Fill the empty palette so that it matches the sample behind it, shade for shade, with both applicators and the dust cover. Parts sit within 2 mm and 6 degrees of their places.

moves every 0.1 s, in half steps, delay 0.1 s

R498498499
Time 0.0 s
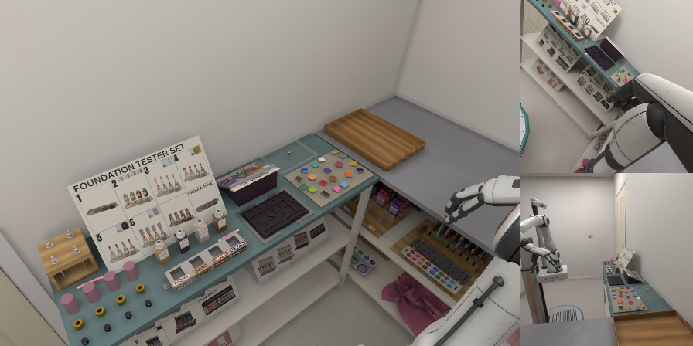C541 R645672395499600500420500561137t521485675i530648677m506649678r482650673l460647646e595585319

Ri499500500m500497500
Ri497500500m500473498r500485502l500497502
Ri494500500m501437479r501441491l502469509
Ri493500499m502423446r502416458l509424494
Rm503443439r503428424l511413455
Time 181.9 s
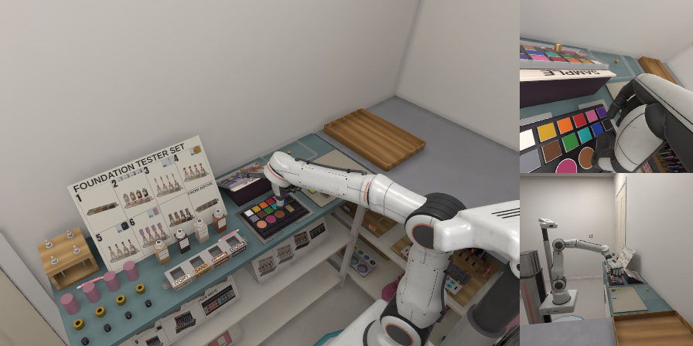C541 R527720472503600501515498599017t524539655i524594657m509561605r486557593l469555585e599635369

R556498518501464503500
R557498519501464503500
R557498519499464502500
R557498519499464502500
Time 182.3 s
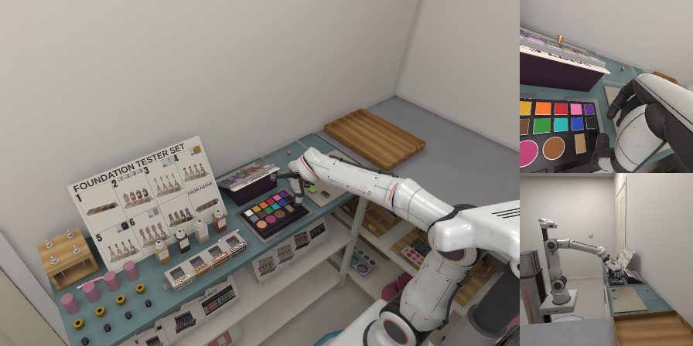C541 R538720476502600501487499599017t524539655i524594657m509561605r486557593l469555585e606635361

R557500519499466502500
R553502519499468502500
R551502518500468500500
R549504517500468500500
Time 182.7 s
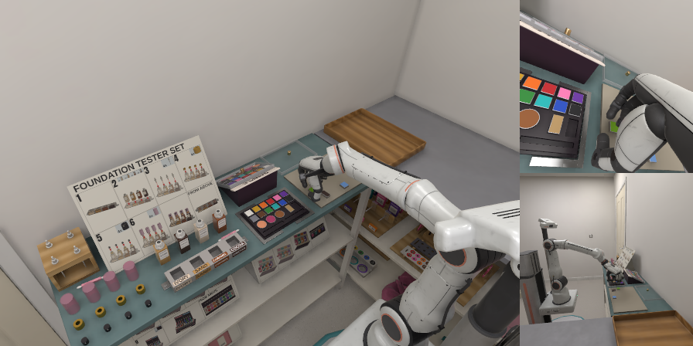C541 R548721479501600500465500594017t524539655i524594657m509561605r486557593l469555585e607635358

R550506516499468502500
R551510518499468502500
R551512518498468499500
R541516516498472499500
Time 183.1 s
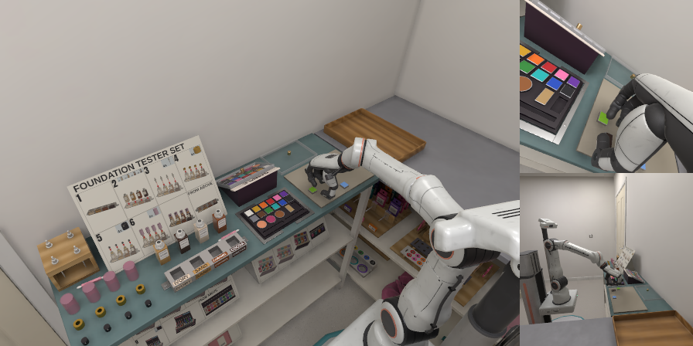C541 R560723484500600499440501580017t524539655i524594657m509561605r486557593l469555585e605635362

R532520511500480500500
R518516504500490500500
hold
hold
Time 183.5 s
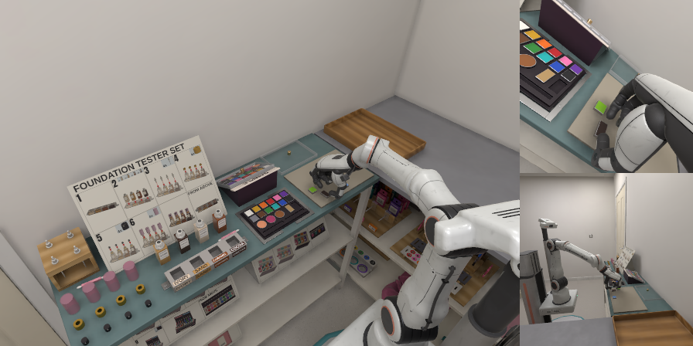C541 R564726485500600499433500574017t524539655i524594657m509561605r486557593l469555585e604635366

R500498500
hold
hold
R500500500
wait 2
R500506500
R500512500
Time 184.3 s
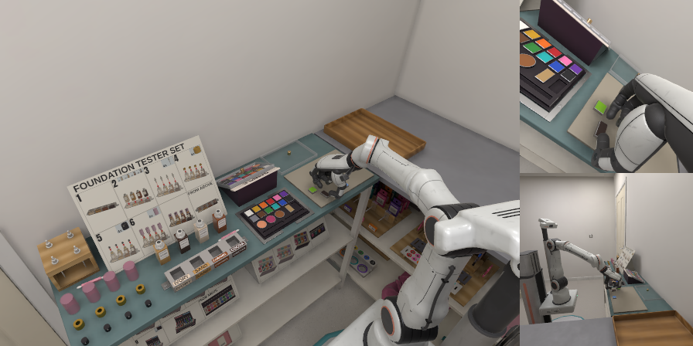C541 R564726485500600499433501574017t524539655i524594657m509561605r486557593l469555585e604635366

R501514498
R501512498
R501508498
hold
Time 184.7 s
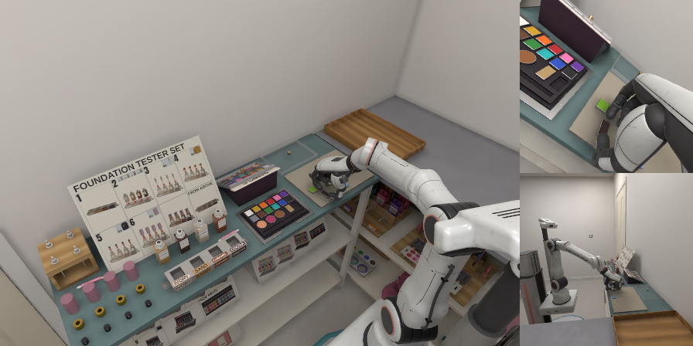C541 R564729485500600499433501574017t524539655i524594657m509561605r486557593l469555585e604635367

hold
hold
R498498504
R497498505
R496498503
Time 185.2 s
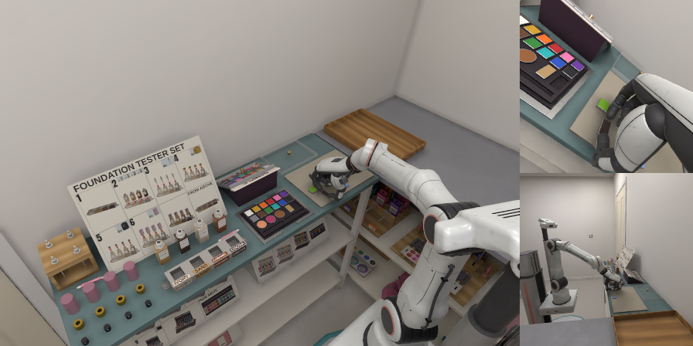C541 R564729486500600499433501574017t524539655i524594657m509561605r486557593l469555585e604635367

hold
hold
hold
Rt500505500i501495500
hold
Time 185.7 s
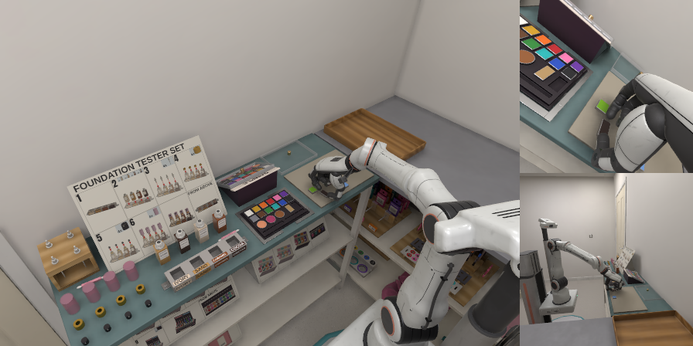C541 R563729486500600499433501574017t524539655i524594657m509561605r486557593l469555585e604635368

Ri501495500
Rt500498499i500499499
Rt500501498i500496498m500500499r500500499l501500499
Rt501504497i501494497m500500495r500500496l501501496
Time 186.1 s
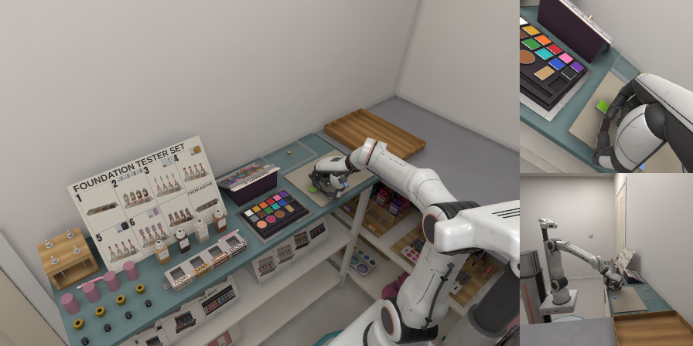C541 R564729486500600499433501574013t524542655i525591657m509561605r486557593l469555585e604635368

Rt501507497i501493497
Rm500500495r500500496l501501496
R498488499t500508497i501492497m500500495r500500496l501501496
R493470496r500500496
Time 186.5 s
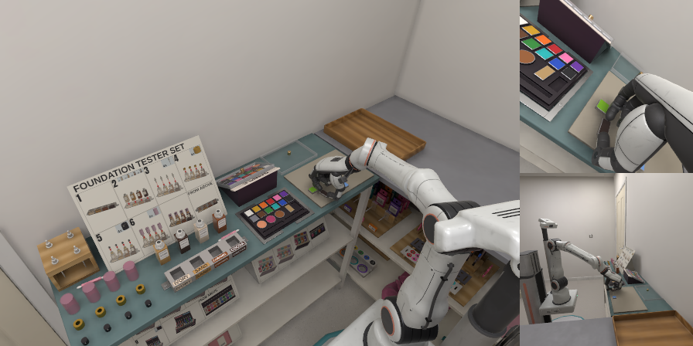C541 R564729486500600499433501574014t525541654i525590656m509561600r486557589l470556581e604635368

R476456486504502500500m500500496r500501496l500501497
R451456472509504500500t500508498m500500496r499501496l500501497
R433466460512506499500
R424482456512506499500m500500496r499501496l500501497
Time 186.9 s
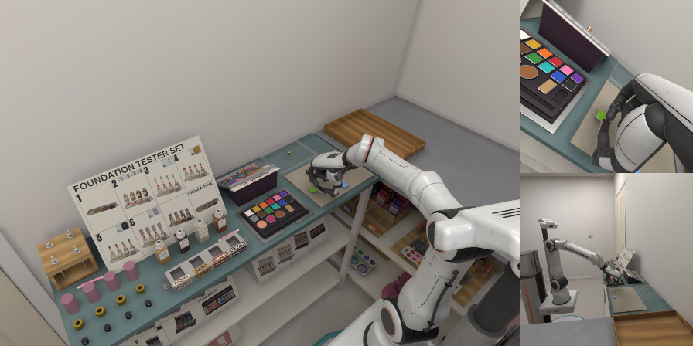C541 R558721483500600502434498575014t525541654i525590657m509562595r486558584l470558576e605635362

R421500457512506499500
R423516458512506499500m500501497r500502497l500501497
R437526465509506500500
R462530477505504503500m500502498r500502499
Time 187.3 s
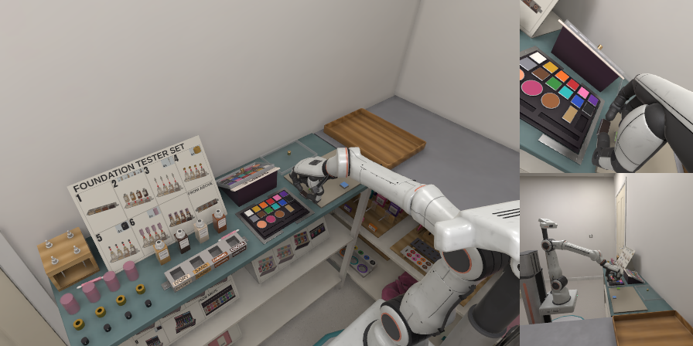C541 R542721474503599511438493578014t524541655i525590656m509562591r486559581l469559573e609636354

R485526490
R496512498
R500502500
hold
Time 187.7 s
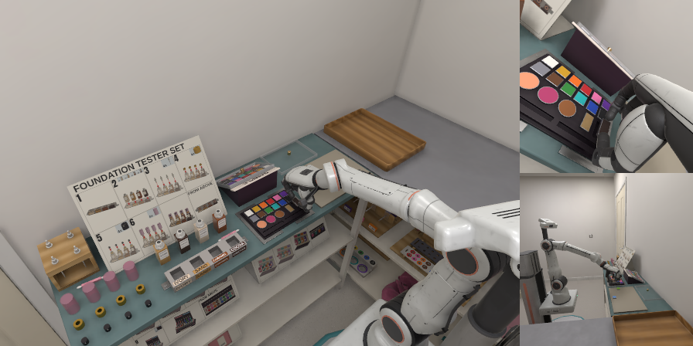C541 R536726472502599514439490579015t524541655i525590656m509564589r486560580l469559572e610636355

hold
R501502498
R501506498499504502500
R501508498
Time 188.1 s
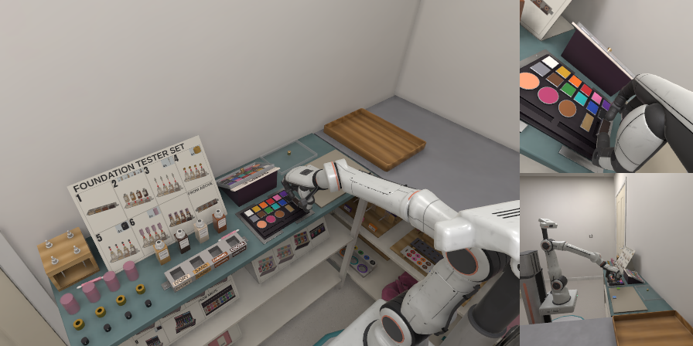C541 R536726471502599514439490579015t524541655i525590656m509564589r486560580l469559572e610636355

R501508498502502501500
R501506498
hold
R500500496
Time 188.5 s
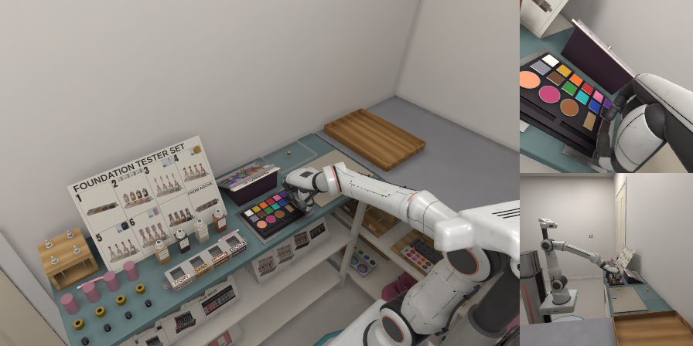C541 R536728471501599514441489580015t524541655i525590656m509564589r486560580l469559572e610636355

R501500494
R502502496496500500500
R502502501487500500500
R501504503486500502500
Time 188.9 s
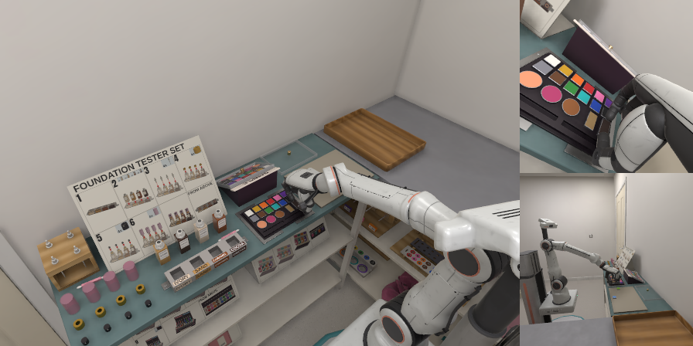C541 R536728470501599512441491580015t524541655i525590657m509564589r486560580l469559572e609635356

R501504503
hold
hold
Rt501506498i501494498
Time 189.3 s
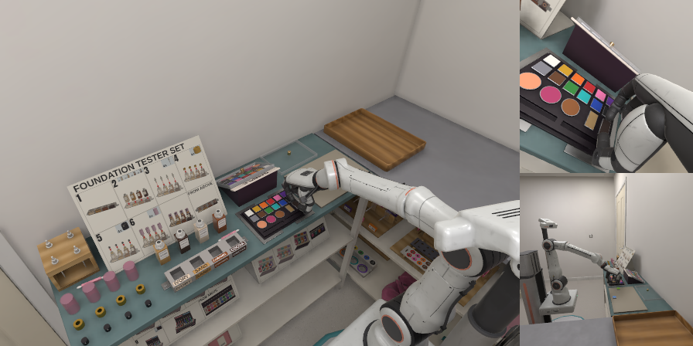C541 R536729471500600507441495581015t524541655i525590657m509564589r486560580l469559572e608635357

Rt500502499i500498499
R500498500t500499500i500501500
Rt500498500i500502500
Rt500497500i500503500
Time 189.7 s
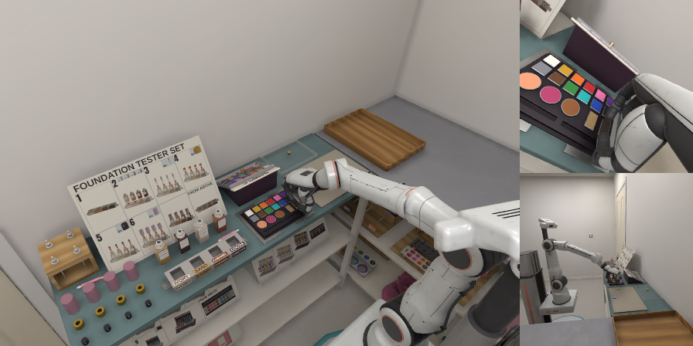C541 R536729471500600507441495581015t524541655i525590657m509564589r486560580l469559572e608635357

Rt500498500i500503500m500499504r500499502l500499502
Rm500498509r500496505l501496504
Rm500498512r500498508l501497507
R501496498t500501500m500499510r500499506l501499505
